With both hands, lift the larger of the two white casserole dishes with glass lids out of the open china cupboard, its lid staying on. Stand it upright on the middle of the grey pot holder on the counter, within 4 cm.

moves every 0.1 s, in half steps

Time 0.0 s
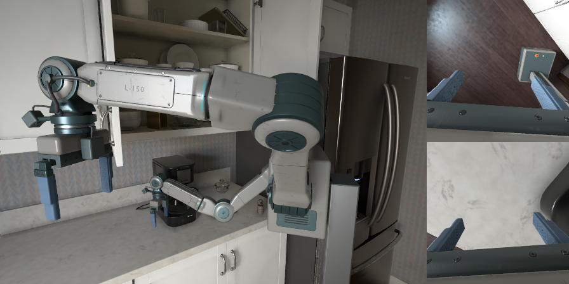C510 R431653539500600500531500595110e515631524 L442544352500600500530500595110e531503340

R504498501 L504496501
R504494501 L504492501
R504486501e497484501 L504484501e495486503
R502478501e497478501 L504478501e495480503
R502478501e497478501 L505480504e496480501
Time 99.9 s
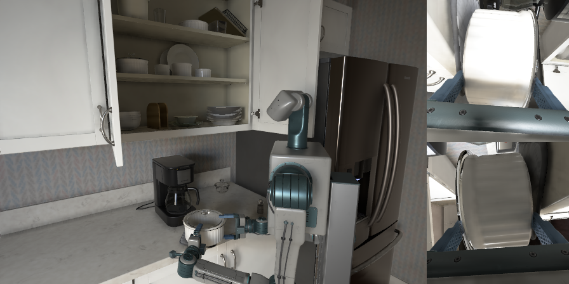C510 R508658530400501500501600500101e646647495 L486658512521501598499400501101e561666432

R504506498 L503510500
R503506497 L503508500
R503502497 L501506499
R503502497500500503510 L501504499503500503510
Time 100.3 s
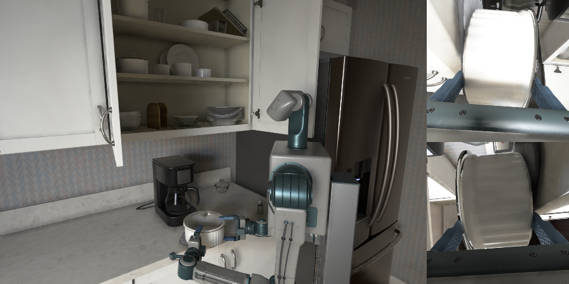C510 R508660530400501500501600500101e646647496 L486660512521501598499400501101e561666432

hold
hold
hold
R503496497500498503500
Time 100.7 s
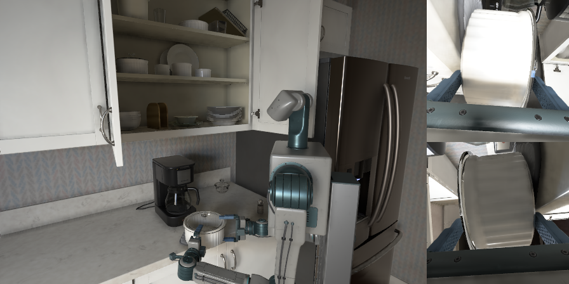C510 R508659530400501500501600500110e646647495 L486660512521500598500400500110e561666432

hold
hold
hold
hold
R503498500
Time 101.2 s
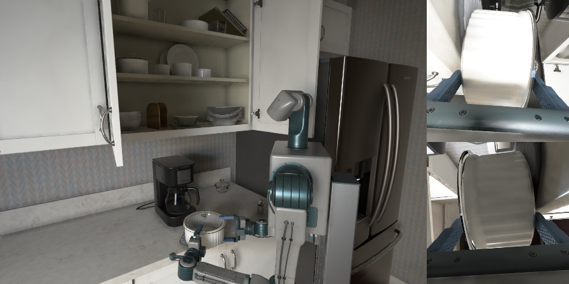C510 R508659530400500500500600500110e646647496 L486660512521500598500400500110e561666432

L503498500
L502498504
hold
hold
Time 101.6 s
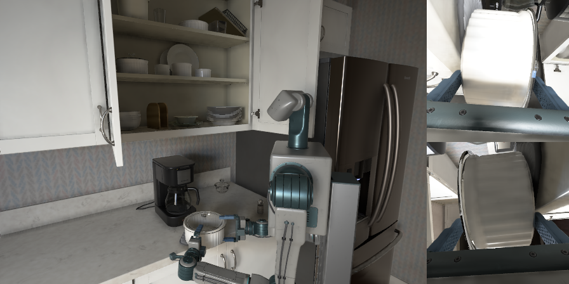C510 R508659530400500500500600500110e646648496 L486660512521500598500400500110e561666433

hold
hold
R501500499 L501498499
R501502499 L501500499
R501504499
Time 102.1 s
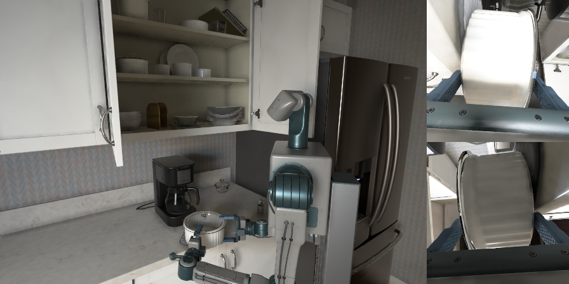C510 R508660530400500500500600500110e646648496 L486661512521500598500400500110e561666433

L501502499
R501502499
hold
hold
R503498500
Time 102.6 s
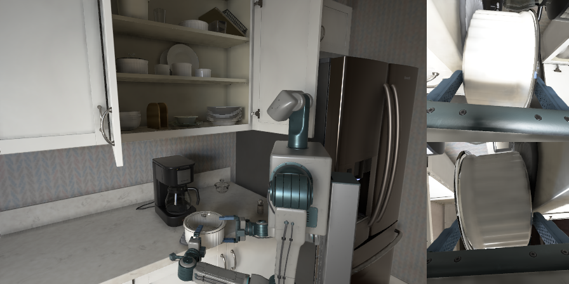C510 R508660530400500500500600500110e646648496 L486661512521500598500400500110e561666432

hold
hold
R508498500 L501498493
R514498499 L499498486
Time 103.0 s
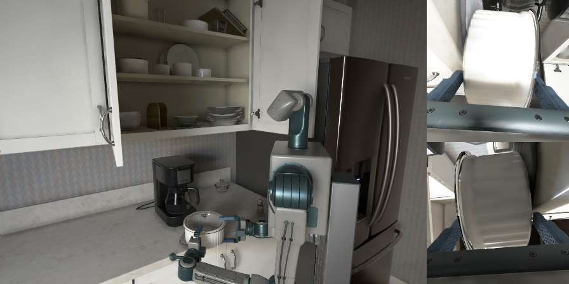C510 R508660530400500500500600500110e646648496 L486661512521500598500400500110e561666432

R523498499 L497498476
R531496499 L496496469
R537496498 L496496466
R538496500 L494494465
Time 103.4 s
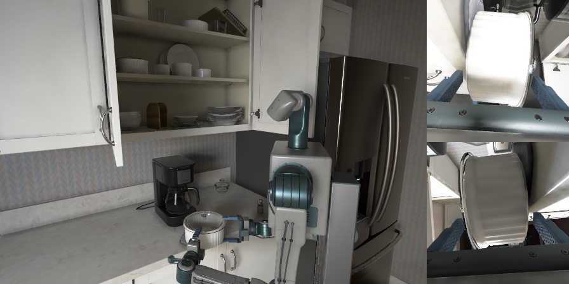C510 R513660530400500499500600500110e650645497 L485661507521500598500400500110e560667428

R533490500 L496490469
R526484502500496500500 L497484476
R517476505500494500500 L501474484
R510470507500492500500 L502466491
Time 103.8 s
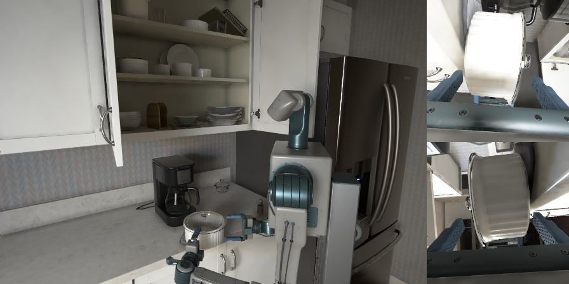C510 R517658530400500497500600500110e655643500 L484658503521500598500400500110e559667423

R502464507 L504460501
R493464505500494500500 L503462508
R486468503 L502466515
R483474504 L499474516
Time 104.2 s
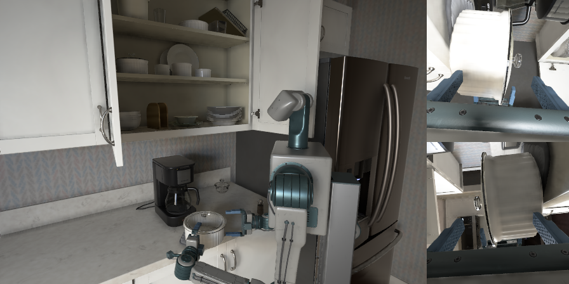C510 R516653531400500494500600500110e656644504 L485653505521500598500400500110e559667425

R482484508 L495482517
R484490512 L492490517
R485496513 L489496517
R485498513 L488498519
